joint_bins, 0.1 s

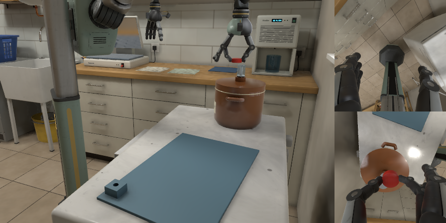R joints -25 132 5 89 -65 38 -35, 484 -550 1129, -2 -1 -100, -81 58 1, 31, tips 0 -25 144, 23 78 145, 0 24 146, -23 84 143. L joints 136 22 -107 120 -69 37 -82, 407 59 1178, 0 0 -100, 0 -100 0, 126, tips 0 76 145, 23 -74 147, 0 -74 147, -23 -74 147. Torso joints 786. Base. Camera -223 -1373 1269, 42 85 -32, 90 -44 0

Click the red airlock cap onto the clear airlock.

120 133 133 122 130 132 130 34 128 128 128 128 128 128 128 128 128 128 128 128 128 128 128 128 128 128 128 255 128 128 128 128 128 128 128 128 128 128 128 128 128 128 128 128
